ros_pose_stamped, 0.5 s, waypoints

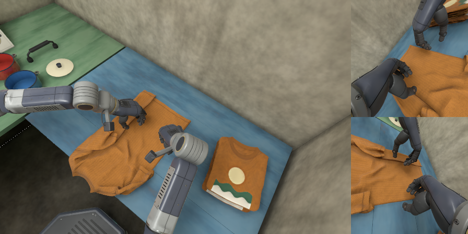R 559 -110 851, -1 -1 -100, 55 84 -1, 32, tips 15 23 125, 21 70 125, 4 70 125, -12 71 122, -28 73 110. L 553 43 851, -1 -6 -100, -89 46 -2, 36, tips 15 -21 124, 21 -72 125, 4 -72 125, -13 -73 122, -28 -75 110. Base. Camera 294 -255 1531, 48 24 -84, 58 -81 11
right_pose: {position: {x: 0.5591, y: -0.1095, z: 0.8514}, orientation: {x: -0.287, y: -0.958, z: 0.006, w: 0.002}}
right_gripper: {position: 0.0320}
right_thumb: {thumb_x: 0.0149, thumb_y: 0.0234, thumb_z: 0.1246}
right_index: {index_x: 0.0209, index_y: 0.0704, index_z: 0.1250}
right_middle: {middle_x: 0.0041, middle_y: 0.0704, middle_z: 0.1253}
right_ring: {ring_x: -0.0125, ring_y: 0.0710, ring_z: 0.1218}
right_little: {little_x: -0.0279, little_y: 0.0726, little_z: 0.1096}
left_pose: {position: {x: 0.5525, y: 0.0431, z: 0.8515}, orientation: {x: 0.521, y: -0.853, z: 0.022, w: 0.017}}
left_gripper: {position: 0.0356}
left_thumb: {thumb_x: 0.0150, thumb_y: -0.0214, thumb_z: 0.1244}
left_index: {index_x: 0.0211, index_y: -0.0721, index_z: 0.1252}
left_middle: {middle_x: 0.0043, middle_y: -0.0720, middle_z: 0.1251}
left_ring: {ring_x: -0.0126, ring_y: -0.0729, ring_z: 0.1218}
left_little: {little_x: -0.0279, little_y: -0.0746, little_z: 0.1096}
base: {forward: 0.0000, left: 0.0000, turn_left: 0.000}

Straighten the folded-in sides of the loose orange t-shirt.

right_pose: {position: {x: 0.5595, y: -0.1091, z: 0.8511}, orientation: {x: -0.288, y: -0.958, z: 0.006, w: 0.003}}
right_gripper: {position: 0.0321}
right_thumb: {thumb_x: 0.0152, thumb_y: 0.0233, thumb_z: 0.1247}
right_index: {index_x: 0.0209, index_y: 0.0697, index_z: 0.1251}
right_middle: {middle_x: 0.0041, middle_y: 0.0710, middle_z: 0.1251}
right_ring: {ring_x: -0.0125, ring_y: 0.0712, ring_z: 0.1211}
right_little: {little_x: -0.0278, little_y: 0.0725, little_z: 0.1096}
left_pose: {position: {x: 0.5528, y: 0.0435, z: 0.8513}, orientation: {x: 0.521, y: -0.853, z: 0.022, w: 0.018}}
left_gripper: {position: 0.0357}
left_thumb: {thumb_x: 0.0148, thumb_y: -0.0211, thumb_z: 0.1243}
left_index: {index_x: 0.0210, index_y: -0.0713, index_z: 0.1253}
left_ring: {ring_x: -0.0126, ring_y: -0.0735, ring_z: 0.1218}
base: {forward: 0.1090, left: -0.0106, turn_left: 0.044}
